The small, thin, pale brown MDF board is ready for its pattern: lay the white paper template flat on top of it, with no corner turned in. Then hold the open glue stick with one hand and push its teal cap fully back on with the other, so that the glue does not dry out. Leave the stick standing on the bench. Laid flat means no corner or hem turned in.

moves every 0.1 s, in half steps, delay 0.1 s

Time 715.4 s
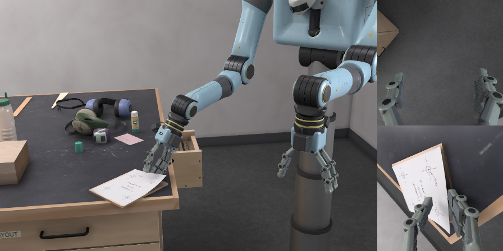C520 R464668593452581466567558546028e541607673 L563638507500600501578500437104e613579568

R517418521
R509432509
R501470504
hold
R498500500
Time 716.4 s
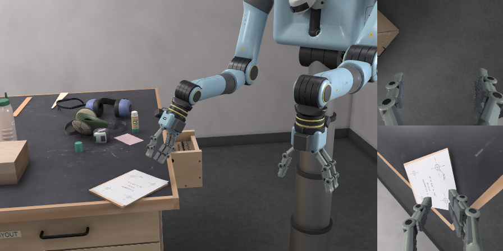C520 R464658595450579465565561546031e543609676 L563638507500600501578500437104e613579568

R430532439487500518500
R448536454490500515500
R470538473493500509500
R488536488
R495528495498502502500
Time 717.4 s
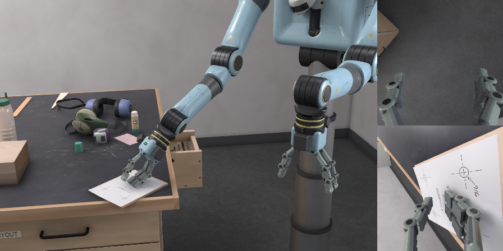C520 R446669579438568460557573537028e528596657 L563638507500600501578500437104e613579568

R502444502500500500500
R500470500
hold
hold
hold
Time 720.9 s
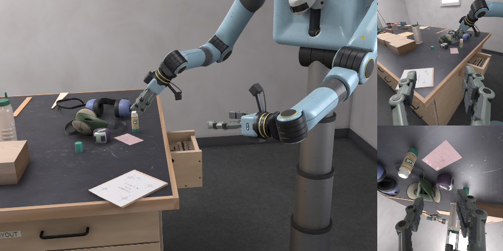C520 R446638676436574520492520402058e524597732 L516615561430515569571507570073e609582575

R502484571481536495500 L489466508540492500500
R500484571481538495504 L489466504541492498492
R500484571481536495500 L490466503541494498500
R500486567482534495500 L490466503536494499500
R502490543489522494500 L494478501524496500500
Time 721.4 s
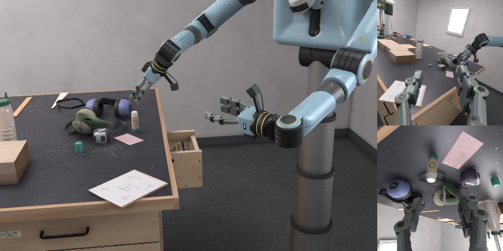C520 R446635694446580525463504407062e511573749 L512607562425492566566480572059e608583577

L500492502
R502498502498502498500
R500498500
hold
hold
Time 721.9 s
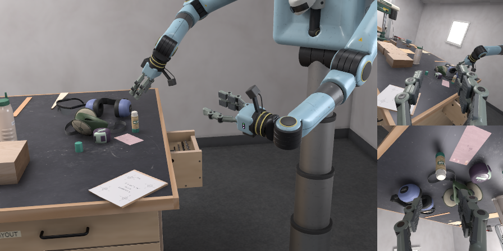C520 R446634699450583526454500411062e505559753 L512604562424486563565472571058e608584578

hold
hold
R502508500e500514500 L502510500e502514502
R502526500e500530500 L502526500e502530502
R500544500e504550499 L500544500e500542500
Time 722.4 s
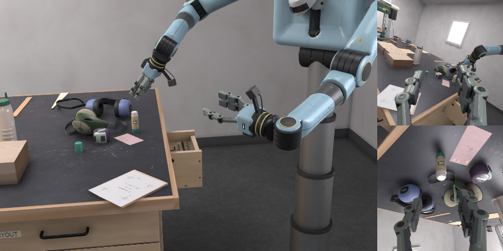C520 R447635699450583526454500411062e505560753 L512606563424486563565472571059e608585578

R498552500e506558499 L500550500e497540495
R500552500e508560499 L500552500e497536493
R502544500e504550499 L500546500e498540498
R502530500e490526501 L500532500e503552505
Re486504502 Le505538509
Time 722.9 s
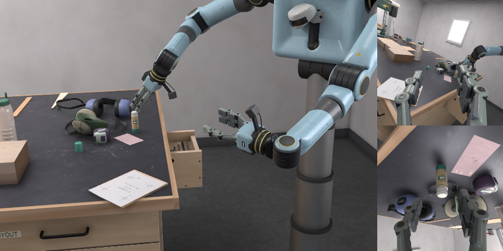C520 R446647699450583526454500411062e506574753 L511618563424485563565472571059e608595577

R500502500500500500500
hold
L502500500
hold
hold
R492514503
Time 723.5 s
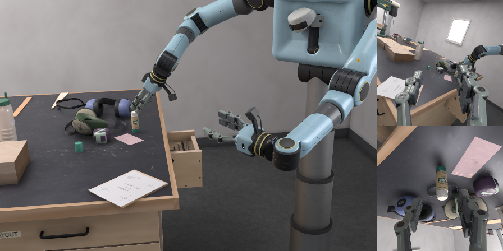C520 R446648699450583526454500411062e505574753 L511619563424486563565472571059e608599578

R479538507 L502500500
R470554510
R470556512
R476542511500500502500
R485528508
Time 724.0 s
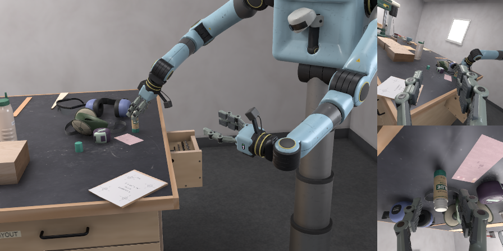C520 R441657701451583526454501411062e511587750 L511619563424486563565472571059e608599578

R493512505
hold
hold
R500500500500500500460
R500500500500500500460
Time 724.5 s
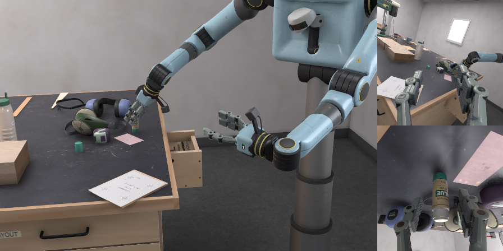C520 R439661702450583526454500411062e512590748 L512619563424486563565472571059e608599578

R500500500500500500460
R502500500500500500460
R502498500500500500460
R502498500500500500471
hold
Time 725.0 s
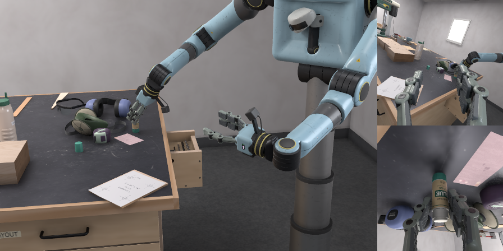C520 R439661702450583526454500411027e512590748 L512619563424486563565472571059e608599578

R500500500
hold
hold
R500492500
R500454498
R503414492496498499500 L500498500502500500500
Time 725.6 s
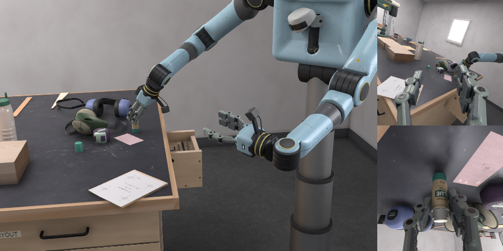C520 R439661702450583526454500411026e512590748 L511619563424486563565472571059e608599578

R515404466488494496500 L502496500
R528420433481488491500 L502496500502500500500
R540446407476484486500 L502498498502498500500
R546464396470480485500 L500498498504498501500
R548472392468480485500 L500498500
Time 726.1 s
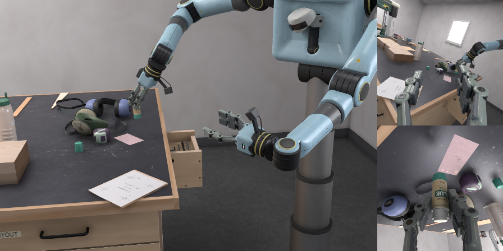C520 R444642690452587513460492409026e498561751 L512618563424484563564471571059e609599579

R549474390468478485500 L500496502502500500500
R547474388466478485500 L500496500502500500500
R547474388466478487500
R549474388468480487500 L500496498502500500500
R549474386468480487500 L500498500504500501500
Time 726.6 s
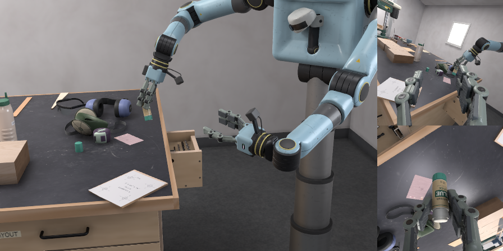C520 R455636664464591481474471408026e499569749 L511618562424483562564470570059e609599579

R549472388468478487500
R549472390466478487500 L500498500502500500500
R549472390466480487500 L500498500502500500500
R548472392468480487500 L502498500
R548470392468480487500 L502498500502500500500
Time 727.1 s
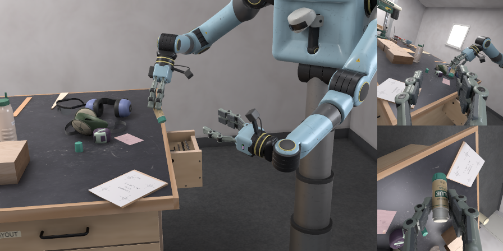C520 R467629636480585451485448416026e506594737 L511617562424481562564468570059e608599578

R548470392468480487500 L502498500502500498500
R550470392468480487500 L500496500504500499500
R550470394468480487500
R550468396468480487500
R548468396468480487500 L500498498502500500500
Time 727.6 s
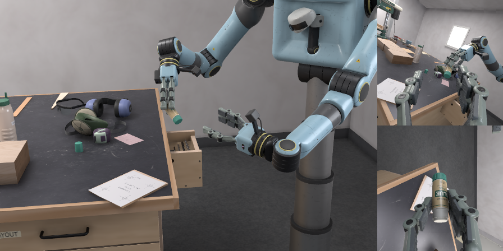C520 R479622609500570428492429430026e514611715 L511617562423480561564466569059e608599579

R550468396468480487500 L500496500
R550470396468480487500 L500496500504500501500
R549468398468480487500 L502498500
R545470403470482487500
R529480438481488491500 L502498500
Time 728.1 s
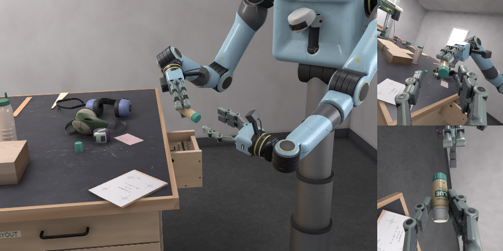C520 R491615582521546414493413451026e523619690 L511617562423479561564464568059e608599579

hold
hold
R499500506
hold
L493496507502498500500
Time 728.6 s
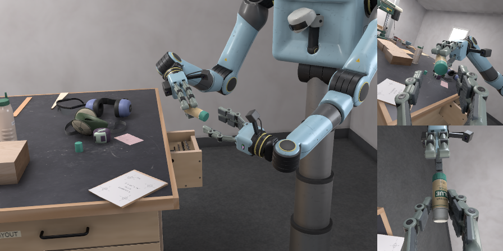C520 R495612574527538412492409459026e525619683 L511616562423479561564464568059e608599579

L477488521
L463482533
L458482536
L463488529
L477492519
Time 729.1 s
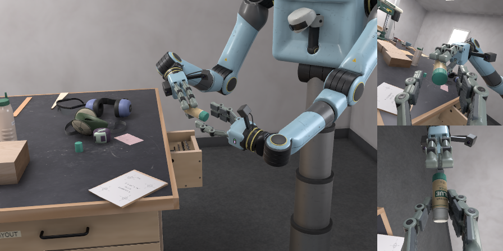C520 R495612574527538412492409458026e525619683 L505614567423478560563464568059e605599582

L489496508
L497500504
hold
hold
L500498500500500500460
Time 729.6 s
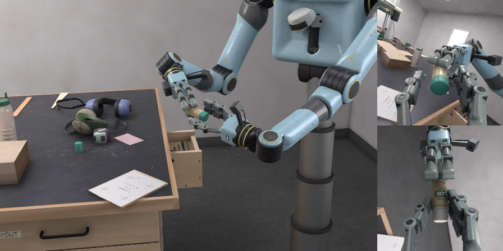C520 R495612574527538412492409458026e525619683 L502613570423478560563464568059e603598583

L500498500500500500460
L502498500500500500460
L502500500500500500460
L502500500500500500466
R500498500
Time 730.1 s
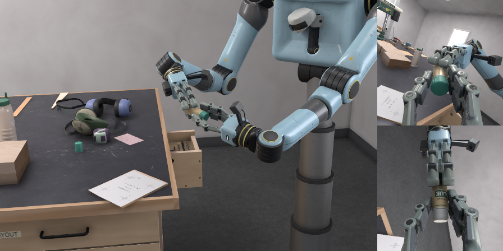C520 R495612574527538412492409458026e525619683 L501613570423478560563464568027e603598583

hold
hold
hold
hold
R500498500498500500529
hold
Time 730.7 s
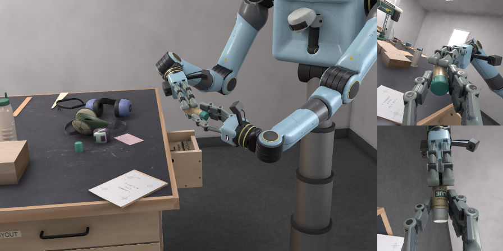C520 R495612574527538412492409458027e525619683 L501613570423478560563464568026e603598583

hold
hold
hold
hold
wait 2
R480484540
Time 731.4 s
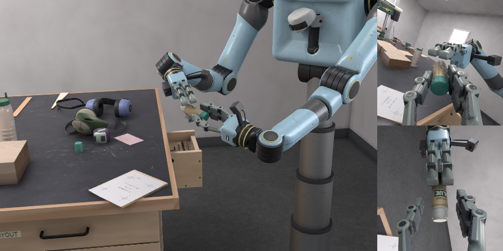C520 R495612574527538412492409459056e525619683 L502613570423478560563464568026e603598583

R456474576502500502500
R435480598509502507500
R426500592516504514500
R420520579521506519500
R415534570527508524500
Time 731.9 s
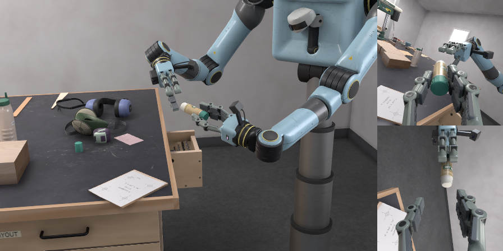C520 R482610593523546414497412452056e513613699 L501613570423478560563464568026e603598583

R411542570531508525500
R411544572530508527500
R411544572530508527500
R411544572530510527500
R411542572530510527500
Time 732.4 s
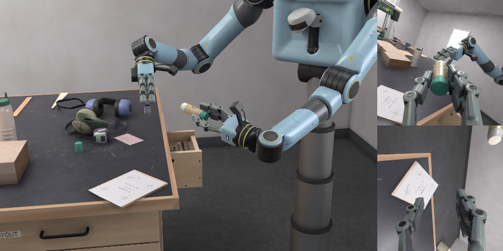C520 R460620610505569428511428432056e504604710 L501613570423478560563464568026e603598583

R411542572530510527500
R411542572532510529500 L500500500503500496500
R411540572532508529500 L500500500507502493500
R411540572532508527500 L502500500511504492500
R411540572530510527500 L502498500514504490500
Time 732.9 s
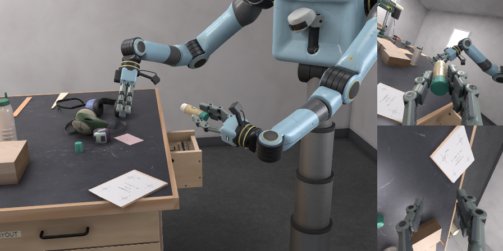C520 R437630628483584448520451415056e501600714 L501613570423479560563460567026e603598583

R413540572530510527500 L502500500516504490500
R412538574532510529500 L502500500516504490500
R411538572532510529500 L502500500516504490500
R411540570530510529500 L500500498514504488500
R415546570530508527500 L500502498514504488500
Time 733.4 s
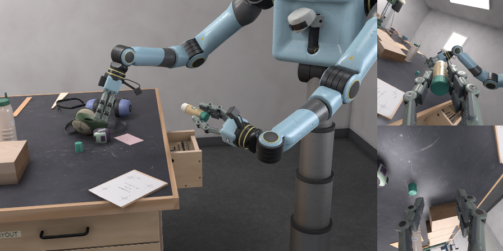C520 R415640646460588473521480404056e499599711 L502613570423478560561446558026e603598583

R422552565529508524500 L500500500514506488500
R445572544521506519500 L502500500516506488500
R470582524512504512500 L502500500514504490500
R491562509 L502500498509502493500
hold
